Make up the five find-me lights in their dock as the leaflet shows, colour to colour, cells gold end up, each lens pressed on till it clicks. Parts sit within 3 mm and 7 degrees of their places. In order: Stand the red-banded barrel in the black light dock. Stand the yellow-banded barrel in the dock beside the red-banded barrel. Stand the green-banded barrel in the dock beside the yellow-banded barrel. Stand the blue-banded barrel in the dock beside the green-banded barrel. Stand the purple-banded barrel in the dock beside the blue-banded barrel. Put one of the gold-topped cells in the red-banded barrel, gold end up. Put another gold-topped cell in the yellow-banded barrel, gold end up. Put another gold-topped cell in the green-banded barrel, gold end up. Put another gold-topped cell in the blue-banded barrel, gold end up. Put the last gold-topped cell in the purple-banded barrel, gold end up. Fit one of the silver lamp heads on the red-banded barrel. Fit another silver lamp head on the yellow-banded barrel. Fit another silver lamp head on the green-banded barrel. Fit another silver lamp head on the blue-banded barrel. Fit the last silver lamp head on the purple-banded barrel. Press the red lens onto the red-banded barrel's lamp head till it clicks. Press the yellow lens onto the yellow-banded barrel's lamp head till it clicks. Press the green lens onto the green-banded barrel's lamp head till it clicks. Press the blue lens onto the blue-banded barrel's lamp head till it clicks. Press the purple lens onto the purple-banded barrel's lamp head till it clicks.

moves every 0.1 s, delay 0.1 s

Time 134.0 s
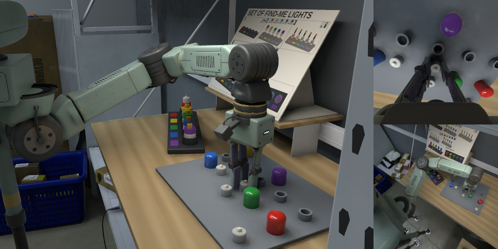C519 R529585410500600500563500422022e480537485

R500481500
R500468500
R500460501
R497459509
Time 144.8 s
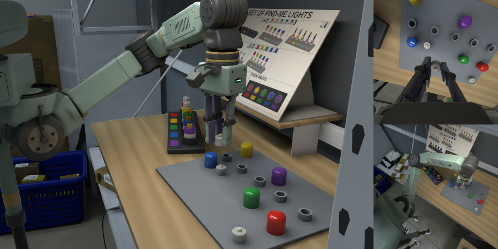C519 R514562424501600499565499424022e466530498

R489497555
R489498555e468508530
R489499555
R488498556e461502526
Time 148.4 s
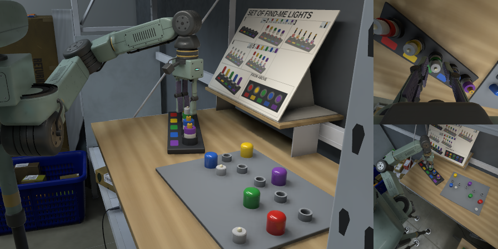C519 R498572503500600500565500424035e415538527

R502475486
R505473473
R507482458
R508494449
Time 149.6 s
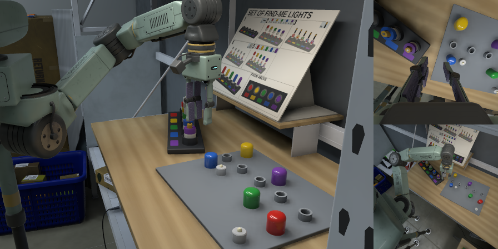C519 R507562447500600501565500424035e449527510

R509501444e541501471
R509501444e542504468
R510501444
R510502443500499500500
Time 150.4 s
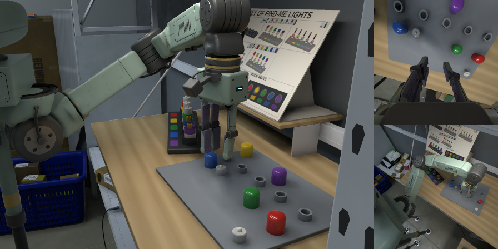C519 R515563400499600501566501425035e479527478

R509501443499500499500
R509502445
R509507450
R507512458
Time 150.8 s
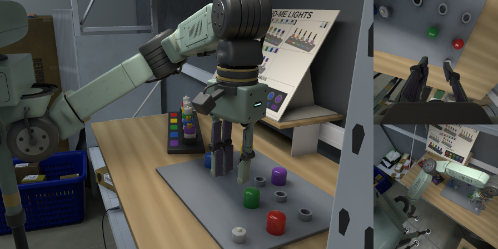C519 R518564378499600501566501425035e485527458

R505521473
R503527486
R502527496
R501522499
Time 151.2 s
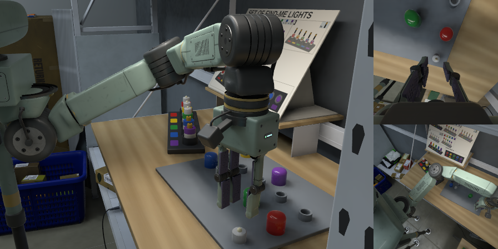C519 R520574370500600500566500425035e488531452

R500513501
R500507501
hold
R501501500
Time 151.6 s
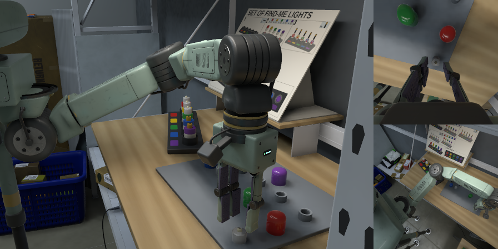C519 R520578370500600500566500425035e489533454

hold
hold
R500505500
R500511500
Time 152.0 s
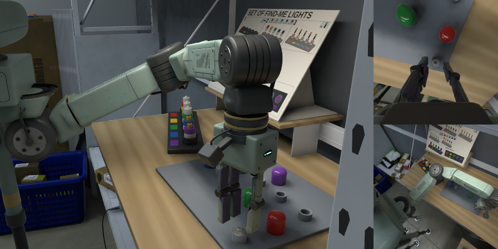C519 R520578370500600500566500425035e489533453

R500515501
R500514501
R500511500
R500508499
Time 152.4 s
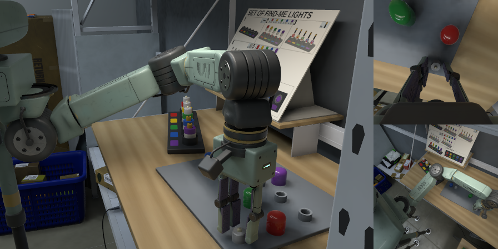C519 R520584370500600500566500425035e490536455

R500505499
R500502500
hold
hold
R500500500500500500479
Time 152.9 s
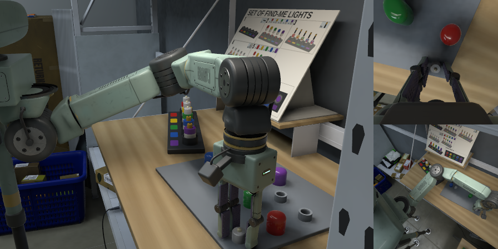C519 R520585370500600500566500425035e490536455

hold
hold
hold
hold
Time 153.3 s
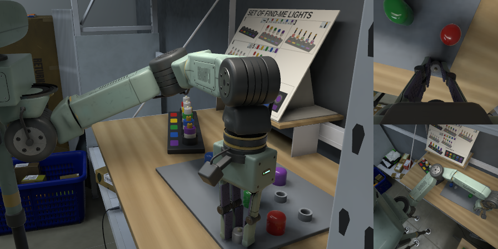C519 R520585370500600500566500425023e490536455

hold
R500498500
R500491500
R500482501
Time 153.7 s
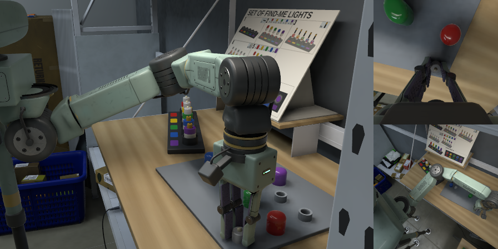C519 R520584370500600500566500425022e490536455

R499471505
R497464512
R495470528
R493480543
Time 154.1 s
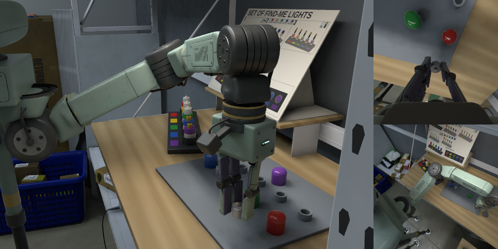C519 R519571375500600500566500425022e487530458

R491489552
R490493555
R490494556
R490495555e476499546
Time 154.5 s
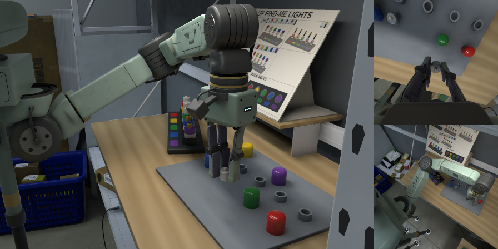C519 R515568397501600499566499425022e480530478

R490495556
R489494555
R490494557
R490495557
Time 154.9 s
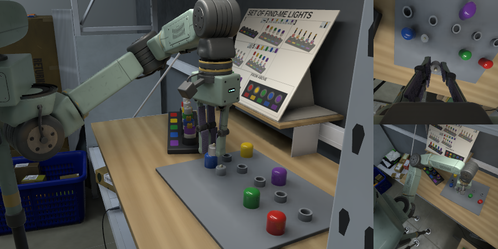C519 R511565420501600499566499425022e469531496

R490495556
R490495554
R490494555
R490494555e462501527
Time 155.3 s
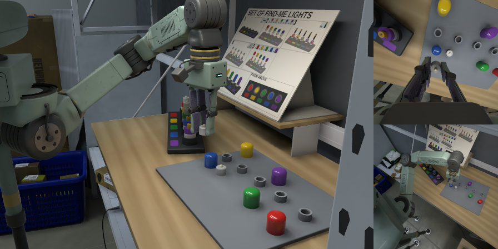C519 R507563442501600499566499425022e457535510

R490494556e457495524
R490494556e459499522
R491495555e460499518
R491495556e459496515
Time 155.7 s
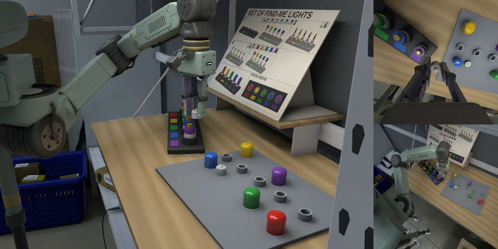C519 R503561465500600499566499425022e440535519

R490495553e462496512
R490497549e464493508
R494507537e472497506
R496515524
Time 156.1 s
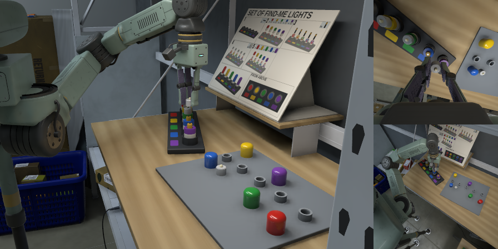C519 R500560484500600500566500425022e425533523

R498516510
R500511503
R500505500
R500504500
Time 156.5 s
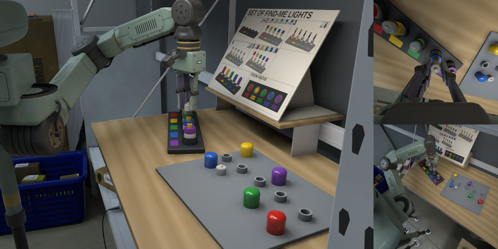C519 R499565487500600500566500425022e423535525

hold
R500501500
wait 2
R500506500
R500511500
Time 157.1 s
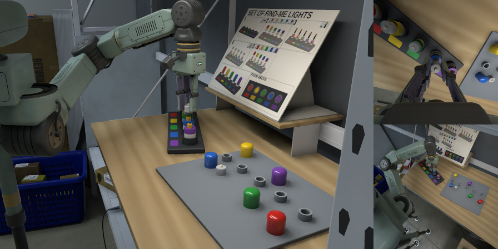C519 R499566487500600500566500425022e423536525

R500514500
R501512500
R501510500
R500507500
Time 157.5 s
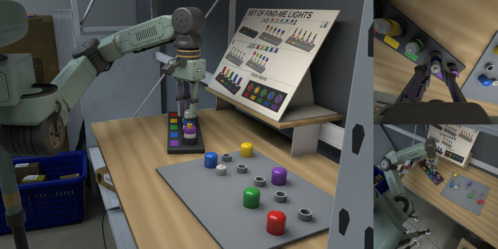C519 R499571487500600500566500425022e423539526

R499504500
hold
R500501500
hold
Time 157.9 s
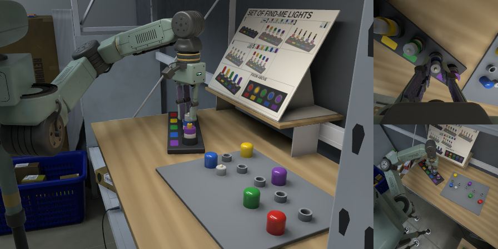C519 R499572487500600500566500425022e423539526

R500501500500500500515
R500501500500500500513
hold
hold
R500498500
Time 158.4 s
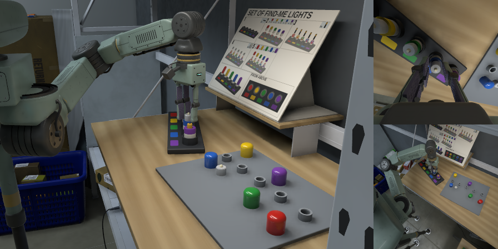C519 R499573487500600500566500425035e423539526

R500490500
R501481498
R503475491500496500500
R506475483500492500500
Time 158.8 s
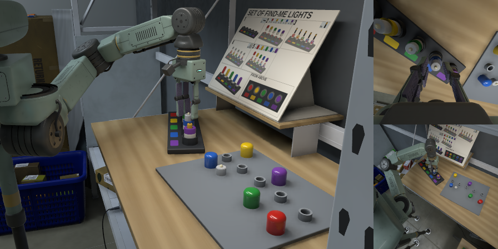C519 R499569487500600500566500425035e423538526

R508484475500487500500
R510492469500483500500e513478485
R511499466500481500500
R511501464500481500500e521489488
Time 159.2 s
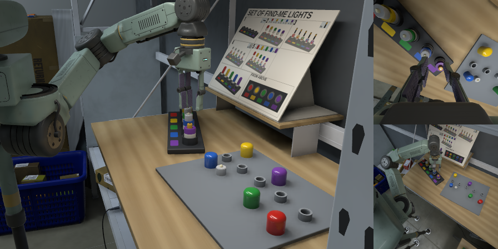C519 R503562476500600500580500440035e430527519

R512502463500481500500e527497490
R512502462499481500500e527497488
R512502463499481500500e528499487
R512501462500480499500e529500486
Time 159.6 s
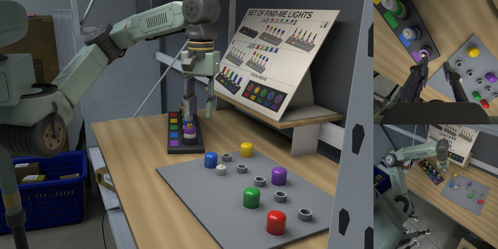C519 R508562461499600500593500463035e441525514

R512502464500481499500e531504486
R511502464500481500500e530503484
R511502463499481500500e531505483
R511502464500481500500e528502481
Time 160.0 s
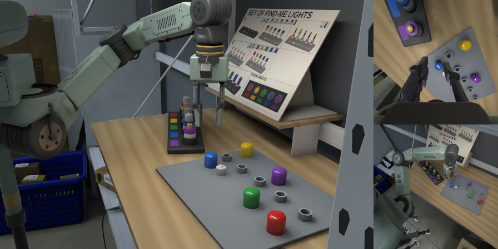C519 R512563445499600500600501490035e454527507

R511504466500481499500e525502481
R510507470500482499500e524507484
R507514477499487500500e519511490
R505521484499493500500e513511495
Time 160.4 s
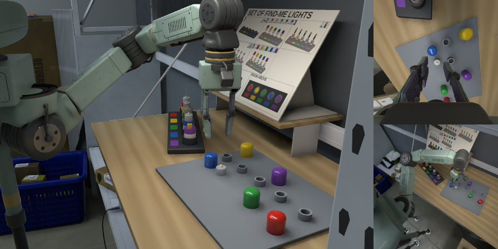C519 R516565432500600500599500516035e464529500

R503523491
R501521496500499499500
R500514499
R499508501500500500500
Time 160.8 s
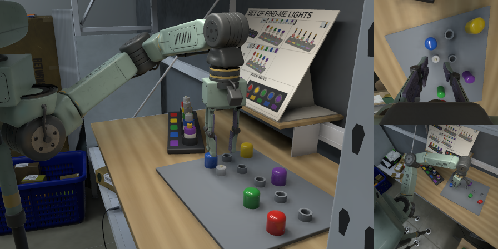C519 R517574429500600500598500520035e465532500

hold
hold
hold
R500507500
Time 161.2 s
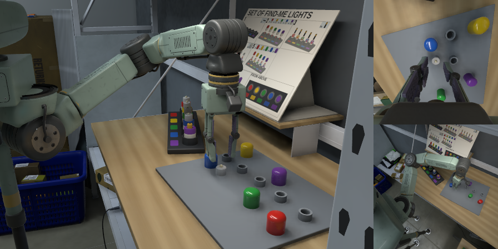C519 R517575429500600500598500520035e465532501

R500514500
R500519501
R500519501
R500517500
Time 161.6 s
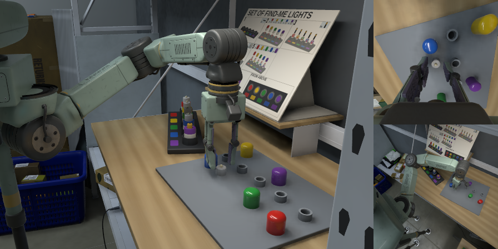C519 R517582429500600500598500520035e466535502

R500512500
R500506500
R500502500
hold
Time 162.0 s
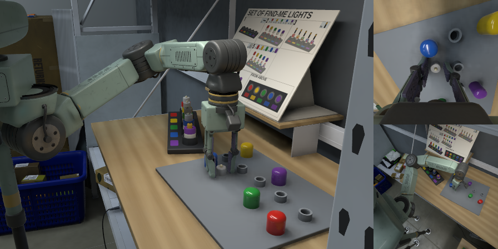C519 R517585429500600500598500520035e466537502

hold
R500500500500500500479
hold
hold
hold
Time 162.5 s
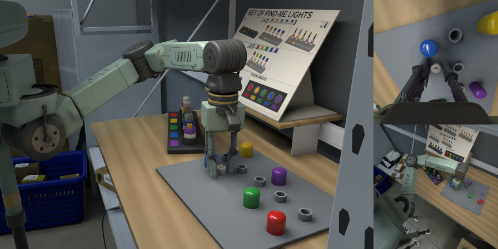C519 R517585429500600500598500520026e466537502

hold
hold
hold
R500500500500500500490
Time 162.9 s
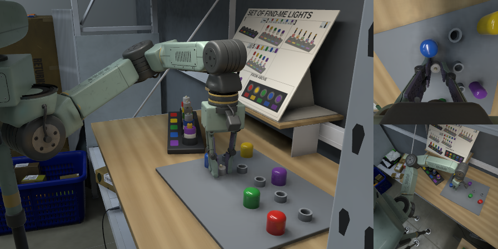C519 R517585429500600500598500520022e466537502

R500495500
R500486500
R500474500
R499464501
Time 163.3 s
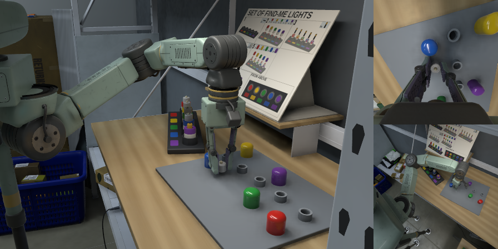C519 R517580429500600500598500520022e466534502

R496460508500502500500
R491463521500506500500
R486472534500510500500
R482481545500513500500
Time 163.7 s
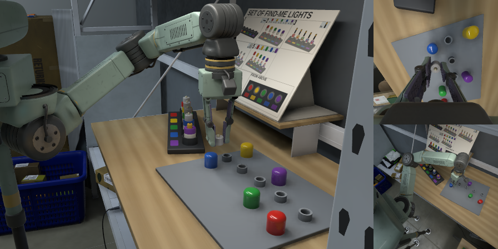C519 R514565437501600500599499512022e460530505

R479489550500515501500
R478491552501516501500
R478492552501516501500e459502525
R479492551501515501500e456497521
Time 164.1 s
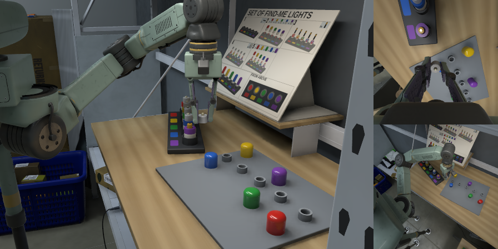C519 R506561457501600499600499491022e446534516

R482498542501512501500e460496516
R488510530500509500500e470502512
R493516517
R497514507500502500500
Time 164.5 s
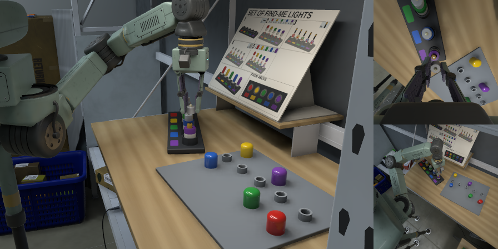C519 R500562470500600500598500478022e434534521

R500508501
R500505500
R500503500
hold
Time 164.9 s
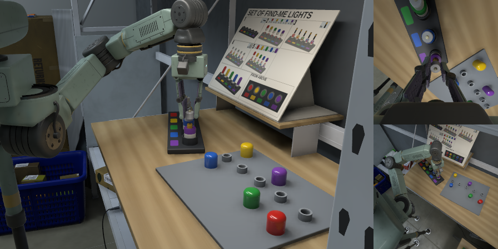C519 R500566471500600500597500477022e432536522

hold
hold
R500506500
R500511501
R500514501
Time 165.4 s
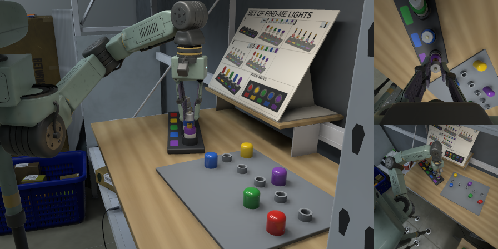C519 R500568471500600500597500477022e432537523

R500512501
R500510500
R500507500
R500504500
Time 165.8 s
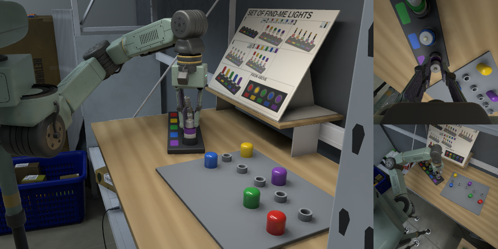C519 R500572471500600500597500477022e432540524

hold
hold
R500501500500500501515
R500501500500500501513
